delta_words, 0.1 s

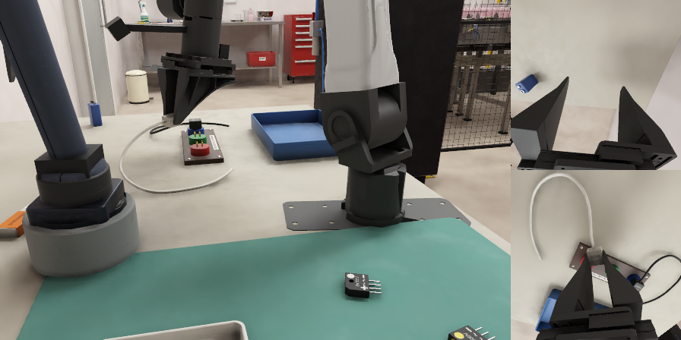R -127 149 613, -13 99 -10, -75 -4 66, 19. L -475 106 746, 4 100 -5, -100 3 -8, 75. Camera 220, -1 36 93, 100 2 0

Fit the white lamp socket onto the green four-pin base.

R right 13 away 16 cw 15 tipleft 1 close 10 L right 0
